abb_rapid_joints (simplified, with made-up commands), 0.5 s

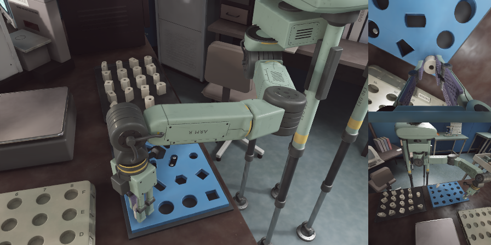R joints -72 100 82 71 82 101 149, 721 357 47, 0 -1 -100, -51 86 -1, 25. Torso joints 605. Base. Camera 753 801 659, -23 -73 -64, -95 31 0
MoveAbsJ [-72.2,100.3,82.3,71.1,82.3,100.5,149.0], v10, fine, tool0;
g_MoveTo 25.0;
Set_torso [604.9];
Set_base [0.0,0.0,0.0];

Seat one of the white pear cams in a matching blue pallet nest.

g_MoveTo 40.0;
Set_base [0.0,-0.1,0.0];
